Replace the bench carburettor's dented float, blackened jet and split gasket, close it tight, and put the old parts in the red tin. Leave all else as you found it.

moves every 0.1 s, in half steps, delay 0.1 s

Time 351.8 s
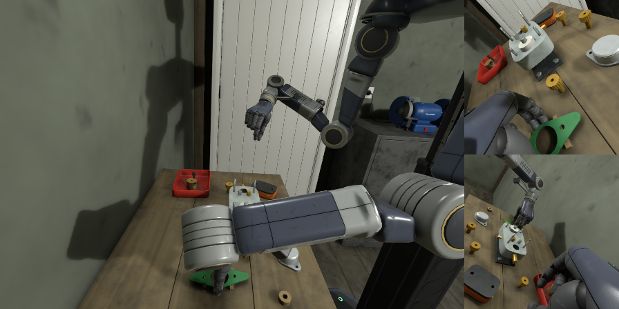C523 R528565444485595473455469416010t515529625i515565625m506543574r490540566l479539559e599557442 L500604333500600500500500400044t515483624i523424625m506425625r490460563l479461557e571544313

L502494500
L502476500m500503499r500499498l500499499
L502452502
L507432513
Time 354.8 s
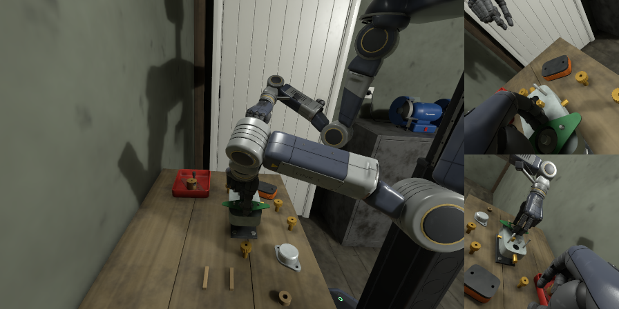C523 R528565445485595473455469416010t515529625i515565625m506543574r490540566l479539559e599557442 L515586371500600500496500400044t515483624i524424626m506425625r490458559l478459553e581551322

Lt500501500i500499500m500499500
Lt500502500i500498500m500498500
Lt500503500i500496500m500496500
Lt500504500i500495500m500495500
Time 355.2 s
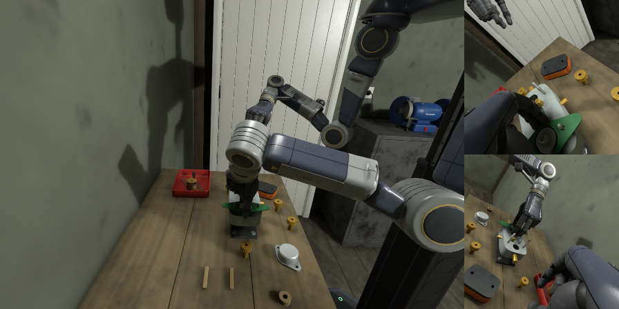C523 R528565445485595473455469416010t515529625i515565625m506543574r490540566l479539559e599557442 L515587371500600500496500400048t515485624i524423626m506423625r490458559l478459553e581552322

Lt500505500i500493500m500494500r500500502l500500502
Lm500495500r500500503l500500503
Li500497500r500500504l501502505
Ll501502503
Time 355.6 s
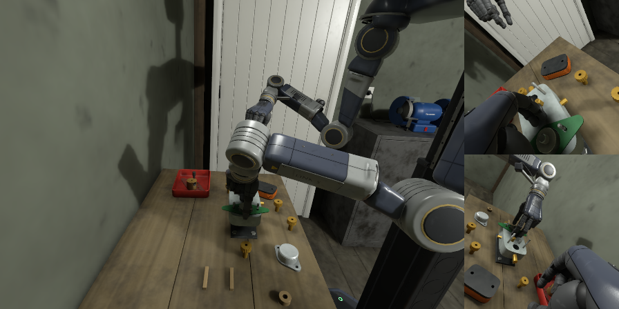C523 R528565445485595473455469416010t515529625i515565625m506543574r490540566l479539559e599557442 L515587371500600500496500400059t515490624i524416626m506416625r490459561l478459556e581552322

Ll501501503
Lr499500502
hold
Ll500500501
Lr500501501
L502498500
R502488498e502490504 L502488500e498488498
R502472498e502472504 L502472500e498472498
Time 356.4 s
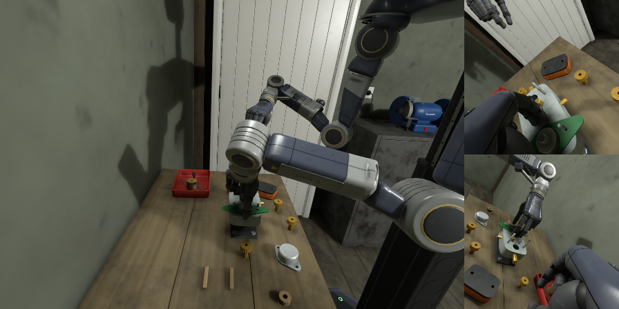C523 R528565445485595473455469416010t515529625i515565625m506543574r490540566l479539559e599557442 L515587371500600500496500400060t515491624i524415626m506416625r490459565l479461560e581552322

R502458500e500460502 L502458498e498458498
R504452500e498456502 L504452498e496456500
R504452500e498458502 L504452500e496456500
R502460500e500458500 L502460500e498458500
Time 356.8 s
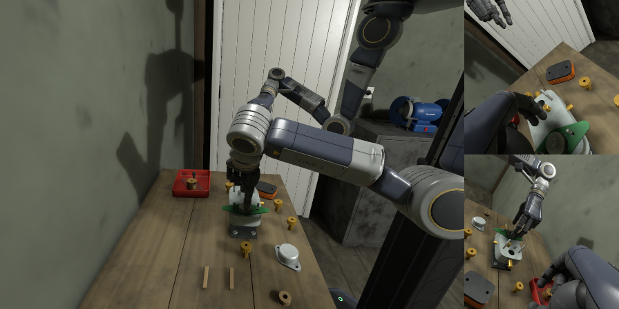C523 R528557444485595473455469416010t515529625i515565625m506543574r490540566l479539559e599550443 L515578371500600500496500400060t515491624i524415626m506416625r490460566l479461560e581544322

R502476500e502468498 L500476500e498466500
hold
hold
L504498498
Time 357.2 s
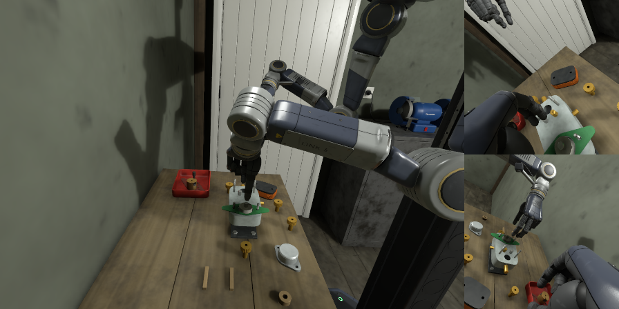C523 R528551445485595473455469416010t515529625i515565625m506543574r490540566l479539559e600543443 L515573371500600500496500400060t515491624i524415626m506416625r490460566l479461560e581537322

hold
hold
L511502491500478500500t500499500m500501500
L521508482500454500500t501494500i499502500m500503500r500500499l500500498
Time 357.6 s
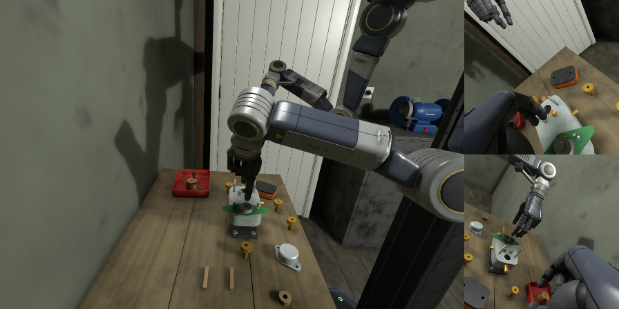C523 R528551445485595473455469416010t515529625i515565625m506543574r490540566l479539559e600544443 L515573371500600500496500400060t515491624i524415626m506416625r490460566l479461560e581538322

L532514473500430500500t500498500m500502500r500500501l500501500
L540516469500412500500t500497500m500502500r501500500
L541516467500404500500t500501500i500502500r500500501l500500501
L541518465498404500500
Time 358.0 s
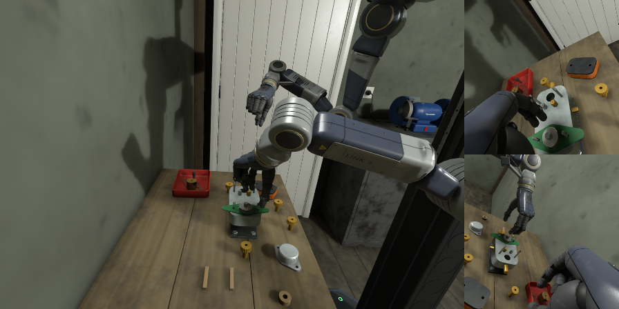C523 R528551444485595473455469416010t515529625i515565625m506543574r490540566l479539559e600544443 L521576366500600501544500410055t515487624i523417626m506418625r490460566l478461559e602544326

L541518465498404500500
L541518465498404500500
L541518465498404500500
L541520467498404500500
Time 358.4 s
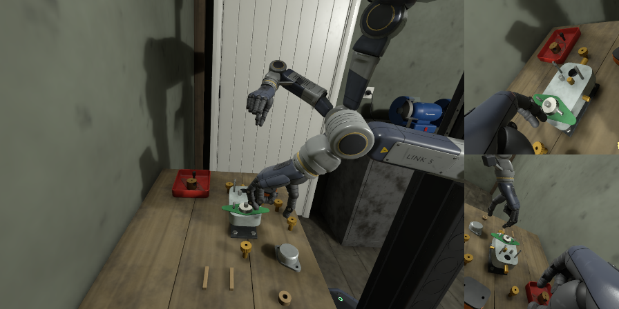C523 R529551445485595473455469416010t515529625i515565625m506543574r490540566l479539559e599544443 L530580358501600500593500463055t515488624i523418626m506418625r490460566l478461560e628542333

R502498498 L539522467500404500500e548482528
L536526469500408500500
L528540478498432500500
L517552487498462500500
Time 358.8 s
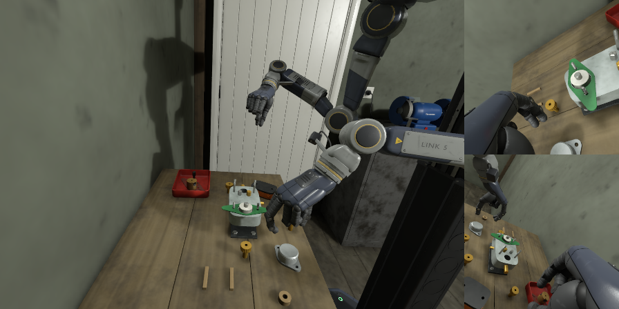C523 R529551444485595473455469416010t515529625i515565625m506543574r490540566l479539559e599544443 L538585351500600501594499533055t515488624i523418626m506418625r490460566l478461560e639539338

L507550493498482500500
L504538496
L502522498500500500500
hold
